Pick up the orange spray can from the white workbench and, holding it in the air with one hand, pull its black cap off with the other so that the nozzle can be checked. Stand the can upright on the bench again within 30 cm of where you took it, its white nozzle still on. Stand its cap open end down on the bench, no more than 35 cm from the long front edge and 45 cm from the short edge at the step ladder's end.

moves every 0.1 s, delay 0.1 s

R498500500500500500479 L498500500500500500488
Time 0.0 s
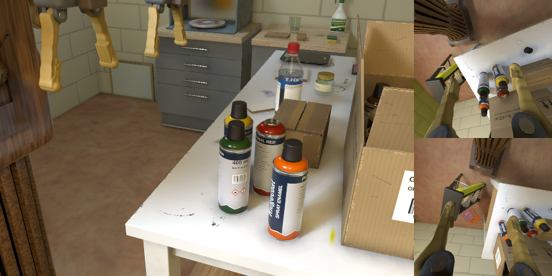C528 R456546383500600500546500589100e401476332 L479556457500600499546501589100e417456438

R498500498500498498500 L503499496499500497500
R498502493500495495460 L512499488497500493500
R498504486500491490470 L523500476493500487500
R499506479499487486500 L533501465491500482500
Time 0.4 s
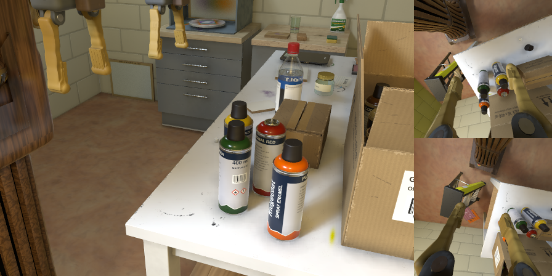C528 R456547382503600500543499590060e400476331 L481556455503600498546501589088e416456438

R499508475499483483500 L539503456489499478500
R499509474499482482500 L543505450488497476500e527504505
R499509473499481481500 L545508444488496475500
R499509473499481481500 L544512441488494475500
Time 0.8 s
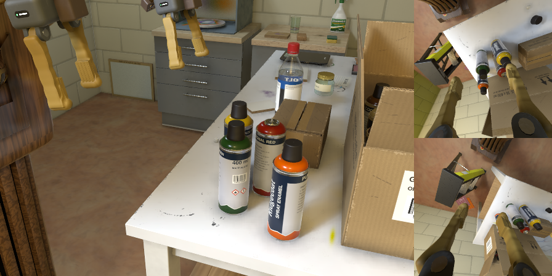C528 R456550373523597501524493597058e392476319 L496558439529595485544500590088e419454443

R499509473499481481500 L542517439489492476500
R500510474499481481500 L539522439491490478500
R501510475499481481500 L536525440492487479500
R501511475499482481500 L533529440492484479500
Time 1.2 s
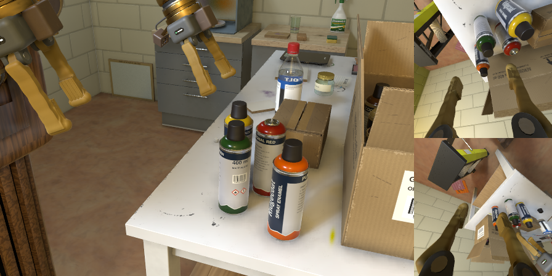C528 R457553365540592506504492600058e385479311 L508563421549585480538499593088e430455452

R501512475499482481500 L530533443493481480500
R501513475499482481500 L526538446494479481500
R502514477499482482500 L520543454496478483500
R505515481499483482500 L514547462497478484500
